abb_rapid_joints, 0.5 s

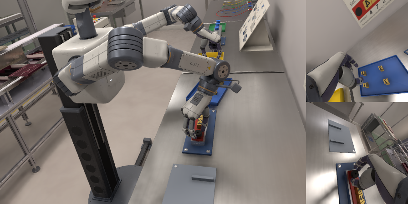R joints 119 21 -138 84 121 -98 172, 524 -240 56, -2 1 -100, -63 -77 0, 31, tips 15 24 124, 24 71 126, 6 70 125, -10 40 62, -22 39 56. L joints 101 51 -84 116 69 -85 66, 542 177 161, 0 0 -100, -100 1 0, 22, tips 15 -21 124, 15 -73 125, 6 -43 74, -10 -40 66, -21 -39 60. Torso joints 652. Base. Camera 639 -942 612, -30 81 -51, 95 27 -14
T_ROB_R: MoveAbsJ [119.0,20.6,-137.7,84.2,121.2,-98.0,172.1], vmax, fine, tool0;
T_ROB_R: g_MoveTo 31.2;
T_ROB_R: Set_thumb [15.2,24.0,124.0];
T_ROB_R: Set_index [24.0,70.6,125.5];
T_ROB_R: Set_middle [6.1,69.9,125.5];
T_ROB_R: Set_ring [-10.0,40.3,62.5];
T_ROB_R: Set_little [-21.7,39.5,56.2];
T_ROB_L: MoveAbsJ [100.6,50.5,-83.9,116.3,68.6,-84.6,65.6], vmax, fine, tool0;
T_ROB_L: g_MoveTo 22.0;
T_ROB_L: Set_thumb [14.8,-21.0,124.4];
T_ROB_L: Set_index [15.0,-73.0,125.3];
T_ROB_L: Set_middle [5.9,-43.1,73.5];
T_ROB_L: Set_ring [-9.8,-40.0,65.9];
T_ROB_L: Set_little [-21.0,-39.2,59.5];
Set_torso [652.4];
Set_base [0.0,0.0,0.0];

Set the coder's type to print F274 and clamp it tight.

T_ROB_R: MoveAbsJ [119.6,32.4,-128.2,107.6,86.1,-91.8,141.0], vmax, fine, tool0;
T_ROB_R: g_MoveTo 31.5;
T_ROB_R: Set_thumb [15.4,24.3,124.0];
T_ROB_R: Set_index [23.9,70.0,125.5];
T_ROB_R: Set_middle [6.0,69.5,125.1];
T_ROB_R: Set_ring [-10.0,39.9,65.8];
T_ROB_R: Set_little [-21.6,39.5,59.0];
T_ROB_L: MoveAbsJ [100.6,50.4,-83.9,116.3,68.6,-84.6,65.6], vmax, fine, tool0;
T_ROB_L: g_MoveTo 21.7;
T_ROB_L: Set_thumb [14.8,-20.4,124.4];
T_ROB_L: Set_index [14.7,-73.1,125.4];
T_ROB_L: Set_middle [6.3,-43.0,73.2];
T_ROB_L: Set_ring [-9.8,-40.0,65.7];
T_ROB_L: Set_little [-21.6,-39.3,59.0];
Set_base [0.0,0.1,0.0];
